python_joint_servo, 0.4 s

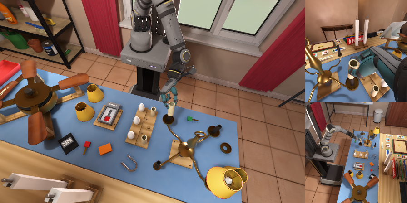R joints -29 24 21 118 83 -49 8, 475 280 995, 53 46 -71, 67 -75 1, 12, tips 13 22 104, 13 56 105, 6 38 53. Torso joints 586. Base. Camera 818 262 1511, -54 -10 -83, -28 96 6
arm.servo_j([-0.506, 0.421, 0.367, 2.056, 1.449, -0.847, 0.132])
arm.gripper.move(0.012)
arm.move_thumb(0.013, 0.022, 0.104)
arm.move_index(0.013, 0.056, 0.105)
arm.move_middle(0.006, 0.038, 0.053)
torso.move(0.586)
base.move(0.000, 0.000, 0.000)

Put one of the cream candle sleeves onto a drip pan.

arm.servo_j([-0.495, 0.507, 0.384, 1.920, 1.639, -0.863, -0.148])
arm.gripper.move(0.000)
arm.move_thumb(0.014, 0.035, 0.101)
arm.move_index(0.015, 0.043, 0.101)
arm.move_middle(0.006, 0.037, 0.053)
